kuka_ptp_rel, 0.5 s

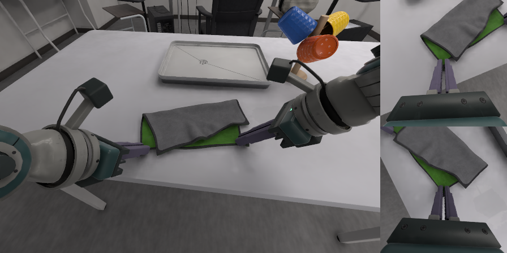R joints 6 77 -66 122 0 -38 -106, 249 -266 17, 49 11 -86, 22 -98 0, 4. L joints 27 6 -53 74 -143 51 -20, 366 -77 17, 28 -55 -79, -89 -46 0, 6. Torso joints 567. Camera 161 -48 299, 51 -40 -76, -62 -79 0

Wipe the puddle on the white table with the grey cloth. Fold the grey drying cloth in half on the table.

R: PTP_REL {A1 11.79, A2 11.10, A3 -10.68, A4 8.00, A5 -4.72, A6 6.68, A7 5.16}
R: GRIP(5.5)
L: PTP_REL {A1 -0.23, A2 2.16, A3 1.47, A4 12.26, A5 -4.27, A6 8.87, A7 8.71}
L: GRIP(7.1)
